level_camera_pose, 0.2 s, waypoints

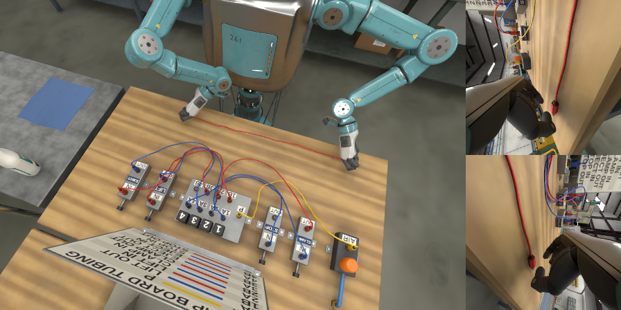R -210 779 561, -68 67 29, -39 0 -92, 12, tips 17 28 106, 17 66 108, 6 43 74. L 470 781 327, 70 67 -26, 35 0 94, 12, tips 17 -28 107, 17 -66 108, 6 -43 75. Base. Camera 806, 0 91 42, 100 0 0
R447695390432567529461500408012t500500500i500500500m500500500 L618695332570567474535500594012t500500500i500500500m500500500 B500500500

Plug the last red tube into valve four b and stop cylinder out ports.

R448701390432567529461500408013t500499500i499500500 L618702332569567474535501594013m500499501
